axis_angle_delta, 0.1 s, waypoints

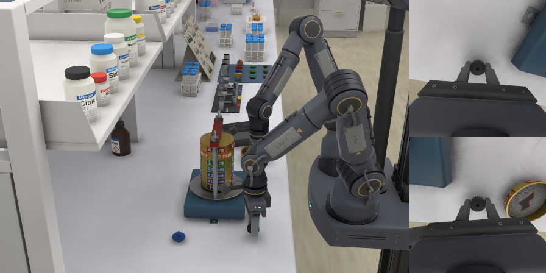R 357 -91 32, 0 0 -100, 20 -98 0, 35. L 364 285 31, 0 0 -100, 20 -98 0, 34. Base. Camera 366 1584 937, 10 -90 -43, -99 -10 -1

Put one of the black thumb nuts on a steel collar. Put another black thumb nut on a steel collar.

right position: 0.0 0.0 5.1; rotation: -0.01 0.01 1.00 4.8; gripper: 1.9
left position: 0.0 0.0 5.1; rotation: -0.02 -0.01 1.00 4.7; gripper: 1.9
base: 0.0 0.0 0.0
